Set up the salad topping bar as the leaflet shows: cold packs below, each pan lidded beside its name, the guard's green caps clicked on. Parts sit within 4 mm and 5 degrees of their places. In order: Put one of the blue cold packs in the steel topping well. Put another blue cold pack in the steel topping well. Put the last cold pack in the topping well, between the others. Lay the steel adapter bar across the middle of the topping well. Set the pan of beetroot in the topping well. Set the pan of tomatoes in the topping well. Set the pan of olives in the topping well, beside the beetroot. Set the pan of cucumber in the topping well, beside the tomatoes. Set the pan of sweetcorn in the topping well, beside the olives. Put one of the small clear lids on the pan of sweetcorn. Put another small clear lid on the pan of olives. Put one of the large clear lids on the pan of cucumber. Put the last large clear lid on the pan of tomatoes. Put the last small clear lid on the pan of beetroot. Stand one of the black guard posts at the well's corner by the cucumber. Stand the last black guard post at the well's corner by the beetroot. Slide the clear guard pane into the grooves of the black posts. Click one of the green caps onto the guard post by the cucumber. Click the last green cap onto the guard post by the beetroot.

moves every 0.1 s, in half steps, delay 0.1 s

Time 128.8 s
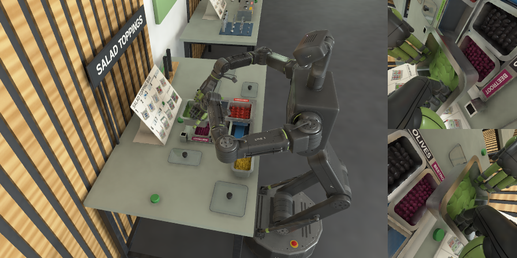C543 R503753588457581540465526410080t515499624i521594625m504594625r488595622l472596607e593715631 L492751535445581482494474404080t515501625i521405625m504406625r487405621l473407608e525710446

B462460501
Ri500480501 B467466501
Rm500488499 Lm501514500 B474473501
Li499520500 B482482501
Ri499480501 B491491500
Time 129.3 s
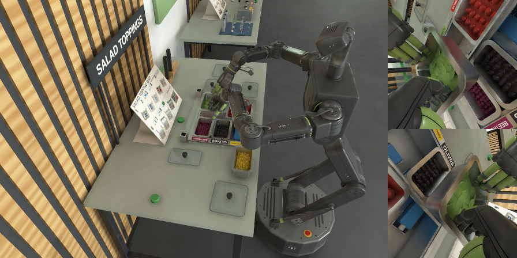C543 R527753604456581539466526410080t515499624i521594625m504594625r488595622l472596607e615715646 L516751551445581481494474404080t515501625i521405625m504406625r487405621l473407608e549710461

hold
hold
Lm499514499
Rm499488499
Lm499513499
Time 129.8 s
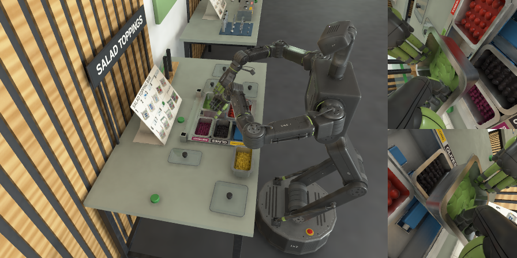C543 R528754604457581540466526410080t515499624i521595625m504594625r488595622l472596607e618715647 L517752551445582481494474404080t515501625i521406625m505406626r487405621l473407608e551710463

Ri499479500 Lm500513499
hold
hold
R500498500500500500500 L499500497500500500500
R501500523503502499500m500488499 L497502503500498500500
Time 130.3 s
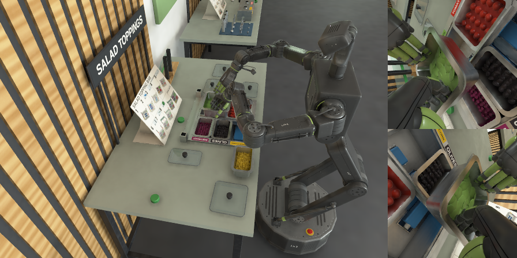C543 R529754605457581539466526410080t515499624i520594625m503594625r488595622l472596607e619715648 L518751552445581481494474404080t515501625i521406625m504406625r487405621l473407608e551710463

R499502554504506499500i500482500 L490506509497494501500m500510499
R497508579i500484500m501494500 L485514527i500514500m500507499
R497520590 L483522543495494503500i500515501m500508499
R495530597i500482501 L483530556
R495534597m500491500 L485536558
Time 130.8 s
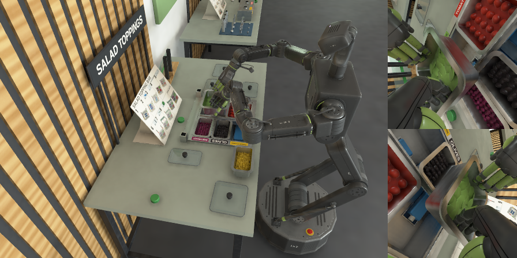C543 R528756614457581539466525409080t515500624i521594625m504594625r488595622l472596607e622716649 L517754562445582481494474404080t515501625i521406625m504406625r487405621l473407608e551711473

R496536587 L486540548m500511500
R499532573i499481501 L488536536
R499524559 L489528521i499519501
R501516547 L490520509
R502508532 L491510495i499520501
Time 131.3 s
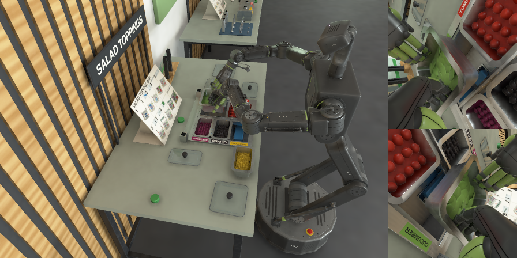C543 R526766631457582539466525409080t515500624i522595626m504594625r488595622l472596607e625718650 L515764578446582481495474404081t515501625i521404625m504405625r487405621l473406608e554716490

Ri498481500 L490502486m500512500
hold
Ri498480500
Rm499491499 Li499521501
hold
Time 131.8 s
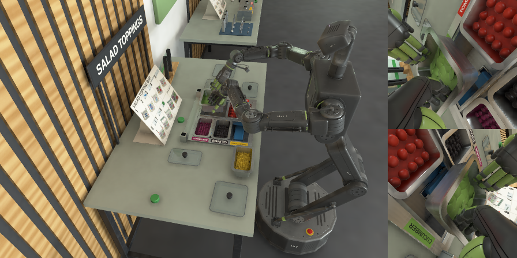C543 R525768633457582539466525409080t515500624i521594625m504594625r488595622l472596607e625719650 L515765580445582481495474404081t515501625i521405625m504405625r487405621l473406607e555717492

R506504519504504501500 L491508482497496503500
R509526522504506506500 L492526487496498507500m499512499
R511550525504506508500 L496548488495500509500e506520508
R512566527503506503500 L496566488e508526507
R508566526e501516496 L494568485i500520500
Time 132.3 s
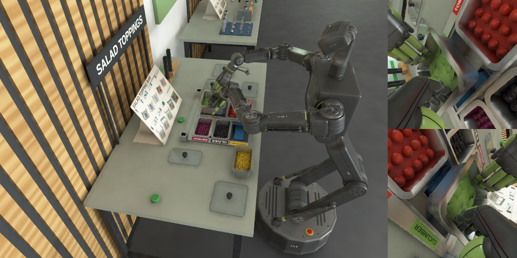C543 R526774634455580539464524410080t515500624i520594625m503594625r488595622l472596607e627721650 L515771581443580482494474404080t515501625i521406626m503406625r487405621l473406607e555719493

R508556522m501491500 L494558481
R504536518 L492542478m501511500
R504520514505504497500 L489524475496496501500i500520500
R502508513503504497500i500480501 L488512473494496498500
R501506515501504496500 L486510474495496496500
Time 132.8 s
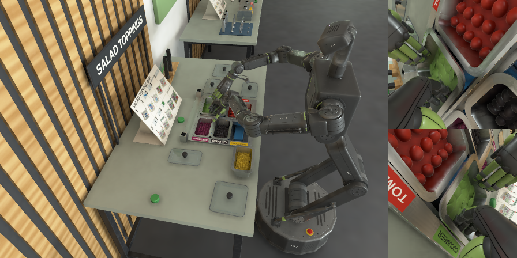C543 R527787634456581539464524410080t515500624i521594625m504595625r488595622l472596607e627725649 L516784581443580482494473404080t515501625i521406625m504406625r487405621l473406607e558725494

R498506518503504497500 L484512478m500511499
R496504520m500491501 L482510479
R496502520506504502500i498480500 L484508480497496503500
R499502521504504506500 L488508479497496508500
R506502521504504506500m499491500 L492506478
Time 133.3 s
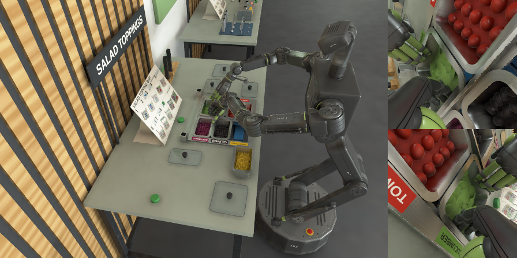C543 R525790634457582539464524410080t515500624i522594626m505594626r488595622l472596607e625726647 L514786581444581481494474404080t515501625i521406625m504406625r487405621l473406607e558726495

L492504478m500510500
R504500520
hold
hold
R496500505t500491499i499491503m500502500r500508500l500507497 L491500497t500510499i499510504m500500501r500491500l500493497
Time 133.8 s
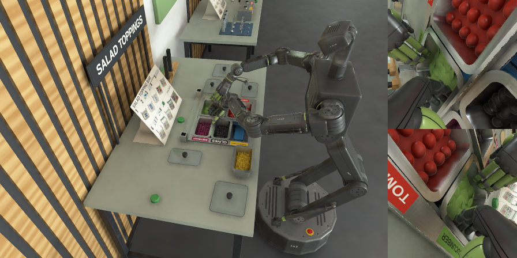C543 R525790634455580539464523410079t515500624i521593625m504594626r488595622l472596607e626727648 L514787581442580482495474404080t515501625i521406625m504406625r487405621l473406607e558727495

R491500489t500490499m500505501l500507496 L492500512m500497501
R486496478i499493503m500508501r500508500 L494498523497498503500i499507503m500494501l500493496
R484492472i499497501m500509500r500504500l499504498 L499492529i500502500m500491499l499495497
R491474478502500501500i500508499m500506499 L502472520i500492499m500492499
R497454489i501515497m500504499 L503452505i501484497
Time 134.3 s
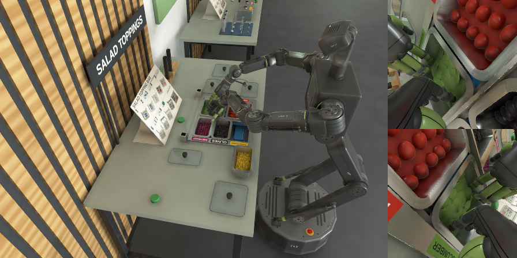C543 R523789629456580541463525411090t515490623i520587629m504602626r488605622l473601604e623728646 L513786587442579479496472404088t515511623i520415629m504400626r487396621l473400605e561727502

R502438494i501515496 L504438495500500500500i501483496
R504436489 L507436485501500498500i501488497
R508448475499500496500 L510444465500500494500i500494498e478470465
R512462458498500493500i500502500 L513458443499500489500e474476445
R517468432497500489500 L517466419498498487500e474486426
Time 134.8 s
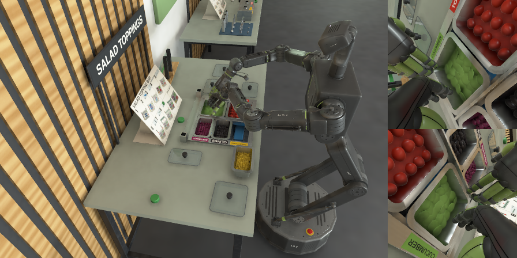C543 R523775626457580541463526411096t515489623i521603625m504604626r488605622l472603603e623723648 L515772583444580479495472404096t515511623i521398626m504396626r487396621l473400605e557720498

R521466412496500486500 L522468404498498487500e477490412
R524466403496500486500 L525468394498500487500e482488403
R527468400496498486500 L526470393497500484500e489490406
R528472398496498486500 L525474394497498484500e496486404
R528474398496500486500 L525476394496498486500e503486404
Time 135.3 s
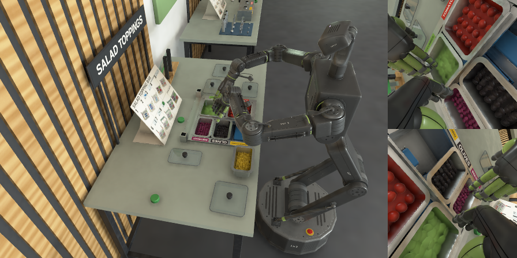C543 R530768602467586538467527410096t515490623i521604625m504604625r488605622l472603603e616720645 L521764556454586478492471405096t515511623i521400626m504396626r487396621l473400604e552716473

R529476396496500486500 L526478393496498486500
R529476396496500486500e447492463 L526480393496500486500
R527478393496500486500e444490458 L526482391496500486500
R527480393496500486500 L526482391496498486500
R529482396498498487500 L526484393496498486500
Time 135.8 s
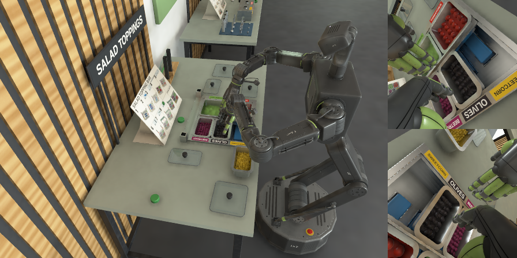C543 R538762574478591536470529409096t515490623i521604625m504604625r488605622l472603603e604719637 L528759528465590476489470405096t515511623i521400626m504396626r487396621l473400604e555713446

R529484396498498487500 L526486393496500486500
R529484396496500486500 L526488393496500486500
R529484396496500486500 L526488393496498486500
R528486398498500487500 L527488393496498486500
R528488398498500487500 L527488395496500486500
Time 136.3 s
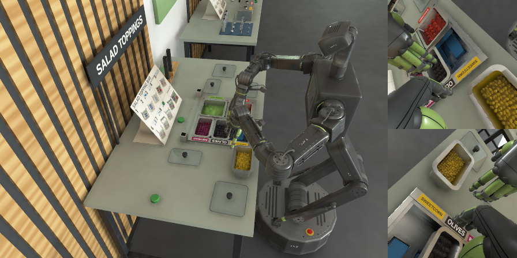C543 R546758546490593534475531408096t515490623i521604625m504604625r488605622l472603603e589718620 L535756499476593473486469406096t515511623i521400626m504396626r487396621l473400604e568710423

R530488398496498486500 L527490395495500484500
R529490400496498486500 L526492397495500484500
R526492410498500487500 L523492406494498485500
R522492421498500487500e479490430 L521494418496498488500
R518494441497500491500 L517496438495500490500
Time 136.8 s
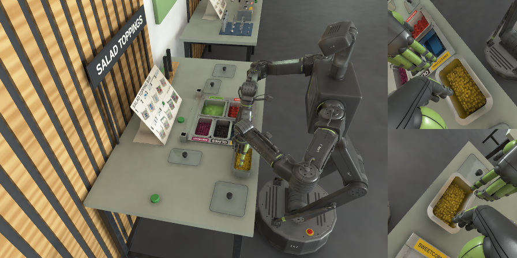C543 R553756519502594533479533408096t515490623i521604625m504604625r488605622l472603603e579717598 L542754471489595470482468407096t515511623i521400626m504396626r487396621l473400604e585707406

R513496460498500493500 L512496458496500492500
R508498482 L506496481
R504498495
hold
hold
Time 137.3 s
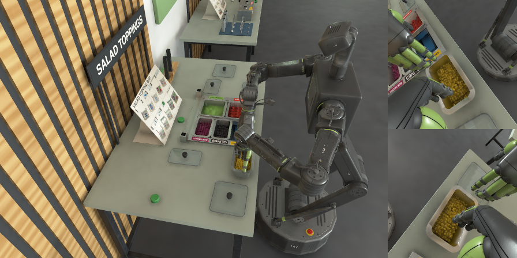C543 R555756511506594532481533408096t515490623i521604625m504604625r488605622l472603603e577716589 L544754463493595469480468407096t515511623i521400626m504396626r487396621l473400604e590706403

hold
hold
R503496503
L503498503
R503498505
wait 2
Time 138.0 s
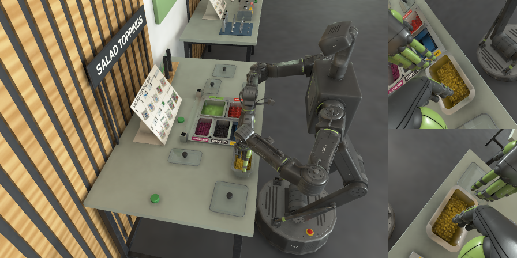C543 R555756511506595532481533408096t515490623i521604625m504604625r488605622l472603603e577716589 L544754464493595469480468407096t515511623i521400626m504396626r487396621l473400604e590706403

hold
R502514507t500508501i500495501m500490500r500490500l500496502 L504514508t500492501i500506500m500510500r500506500l500504502
R500532513498500499500 L504532512501500498500
R499550515498502499500i500495500m500496500r500496500 L504548514i500504500m500504500r500506500e492506506
R500556513t500504500i500496500m500498500r500497500 L504556512498500499500t500496500i500501499m500502500r500505500
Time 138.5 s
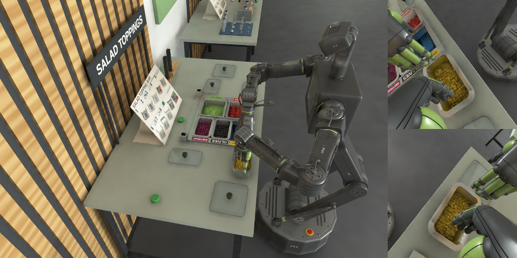C543 R555760513507595531481532407086t515497625i521599626m504596625r488596622l472600605e578718591 L544759465494595469480468407084t515504625i521405626m504404626r487401621l473404607e590707403

R501554509m500499500 L504554508t500496501i500499500m500501500
R501548504i500501500m500499500l500497502 L505548504t500485502i500506501m500506500
R502538501t500507501i500497501m500497500 L504536501t500495500i500502500m500501500
R504528501t500503500i500499500m500499500 L503526499t500486500i500508500m500503500
R505514510t500509501i500496501m500498500 L500512494t500508499i500497499m500498500
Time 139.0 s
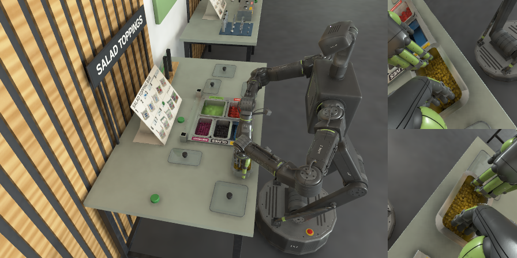C543 R555774514507595531480532407078t515502625i521596626m504594626r488595622l472597606e580726592 L544772466494595468480467408070t515493626i521409626m504407626r487405621l473405607e588709404

R505504516t501513500i500494500m500497500 L500502487t500508499
R506498519t500495499i500500499m500501499l500499500 L499498485
R506496519t500491499m500501500 L499496485
R506498519m500501500 L499496483
R506498519i501498500l500501500 L498498482t500501500i500503500m500503500
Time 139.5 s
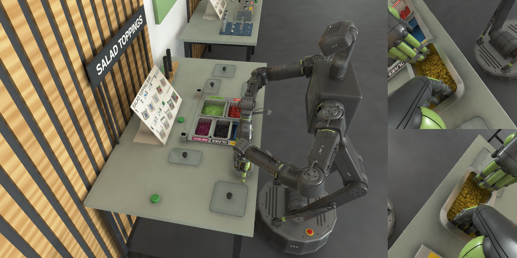C543 R556775517507595531480532407078t515504625i521597625m504597625r488596622l472595607e582727596 L544773463494595469480468407082t515500625i521403625m504403625r487404621l473405607e590709403

Ri501495501m500495500 L499500485i500506501m500506500
Rm500493500r500495500 Li500508501m500508500r501505501
R503500511i500491502m500490501 Li500510502m500510501r501506501
Ri500489502m500489501r500493501 Li501511502m500511501r501507501
R503498511i500488502m500488501r500492501 L499496489i501512502m500513500r500508501
R503484511i500487502m500487501r500491501 L499482489i500513502m500514500r500509501
R503468516i500486502m500486500r500491501 L500466494i500514502m500514500
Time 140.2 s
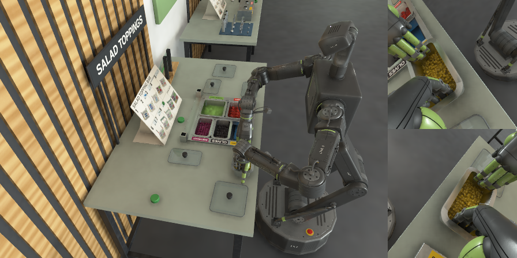C543 R556775518506595530481531407086t515499624i521600624m504600625r488599621l472596607e582727597 L544773462494595470479469407086t515501625i521400624m504400625r488401621l473405607e591709403

R505466529i500485502m501485500r500490501 L501464504i500514502m500515500r500509501
R505470548i500485502 L501468522i500515502m500515500r500509501
R507476572i500484501m500485500r500490501 L504474546i500515501m500516500
R510478596i500484501m500484500 L503476566i500516501r501509501
R512482614i499483501e533484585 L504478583m500516499r501509501e444504542
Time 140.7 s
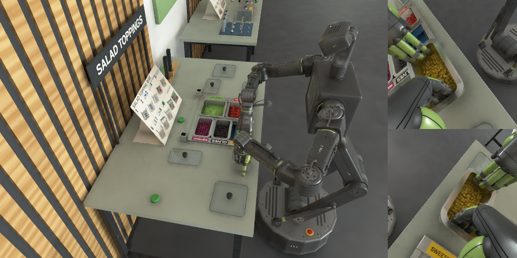C543 R557767524506595529481530407084t515499624i521598625m504598625r488597621l472596607e583724603 L544766470494595470479469407083t515501625i521403625m504402625r487404621l473405607e587709405

R513484625m500484499r500491500e543482592 L506482595496498501500i500516501m500516499
R514488629i499483501m500483499 L507488597m500517499r500509501
R514494629507504498500i500483501r500491500 L507492597i499516501r500509501
R514500627i500482501 L505498597i499517501m500517499
R516504628i500482502m501483500 L506504595497498501500
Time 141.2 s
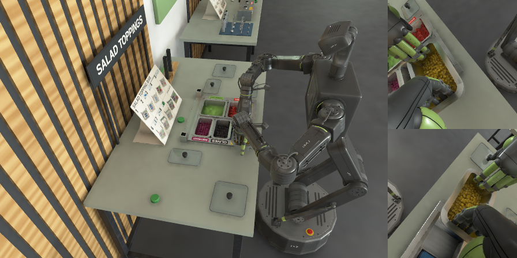C543 R559763552506596529480530407082t515499624i521596625m504596625r487595621l472596607e594722626 L547762498494595470478469407082t515501625i521404625m504404625r488405622l473405607e569712421

R515510619 L507510587m500517499e456510576
R512512608 L505512573i500517501m500517499e464504570
R511512586i500482501m500483499 L502510551495498503500m500518499
R510510565r500493501 L499510529
R507506542 L498508506i500517502
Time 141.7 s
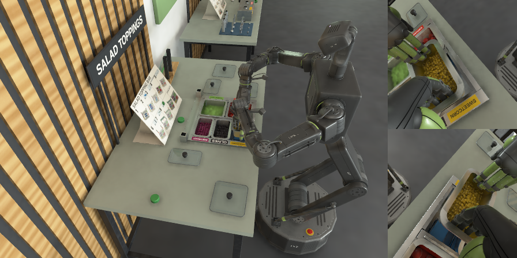C543 R561765577507595529480530407081t515499624i521595625m504595625r488594621l472596607e610721641 L549763523494595470478470407081t515501625i521405625m504404625r487405622l473405607e557714441

R504502525506504500500r500494501
Ri499482501 Li499518502m500518499
Li499518501
Ri499481501r500494500
Rm500483498 Lm500518499
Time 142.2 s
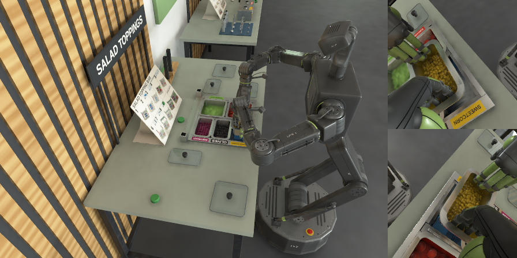C543 R562766580506596529480530407081t515499624i521595625m504595625r487594622l472596607e612721642 L549764526494595471478470407081t515501625i521405626m504405625r487406622l473405607e556715444

R502510518 L494510481r501507500
R501530517507500498500r500495500 L495530477495496503500
R499552515m501483498 L494554475i500517500r501506500
R497570514 L492572474493496502500
R497574516r500496501 L491574476i500517500r500505500
R501564517 L493564477
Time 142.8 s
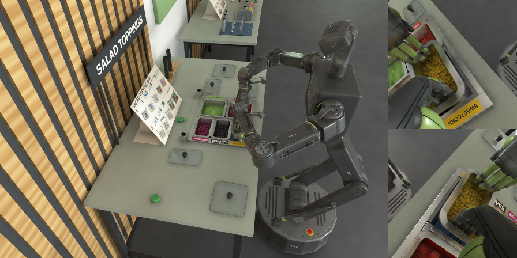C543 R561776579506595529481530407081t515499624i521595625m504594625r487593621l472596607e612725641 L549774526494596471479470407080t515501625i521406625m504406625r488407622l473405607e558720443

R504546520506502502500i500481500e508506503 L494548479m500517498
R506528525m500483499r500496500e512500508 L498530482494498504500r500504500
R506516527507502504500r500497500 L499518485496498507500
R508516526509504505500 L499516485496498507500
R509516522 L500516481r501503501
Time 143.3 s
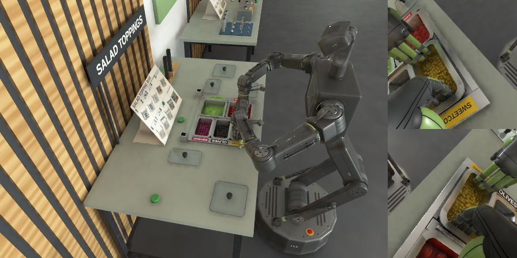C543 R561786579504596529481529406080t515499624i521594625m504594625r487594622l472596607e614729641 L549784526492596471479470407080t515501625i521406625m504406625r487407621l473405607e559725444

R511512518506502500500 L503512478
R509508518505502497500r500498500 L499510477494496500500
R504506518504502493500 L497508478492496497500
R502506518i500481501 L495508477493498496500
R504504518506502496500 Lr500503500
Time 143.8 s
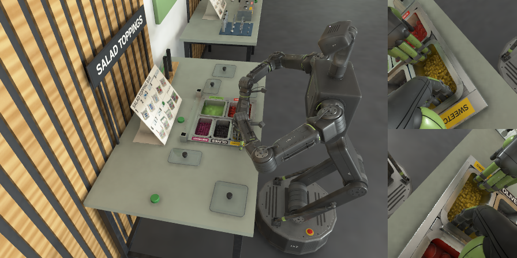C543 R562789579505596529480530407080t515499624i521594625m504594625r487594622l472596607e615730641 L550787526492596471480470407080t515501625i521406625m504406625r488406622l473405607e560726444

hold
Rr501499500
hold
R504504514t500491499i500491503m501493501r501509501l500507497 L497504484t500509499i501506503m501507501r501493500l499493496
R501504498t500490499m501496501r500511500 L500504500m501504501r501492500
R497504484i500492503m501498501r500511500 L506504515t500508499i501505503m501502502r501491500
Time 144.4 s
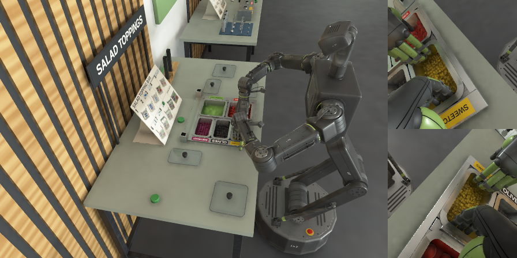C543 R562789579506595529480530407084t515495624i521594626m504594626r488598622l472598605e614730640 L550787526494596471480470407085t515505624i521405626m504405625r488403622l473403606e560726444

R494502473i500494502m500501501r499504499 L508502526i500502501m500500501r500494500l499495497e489498534
R493490470i500502500m500508500 L508490528i500498500m500493500
R496470480i500512497m499511499 L504468518i499490498m500490499
R501454492i500515497m500510499l499502499 L503450505i500487497m500490499r499500500
R503442497i500512497 L501432496500496500500
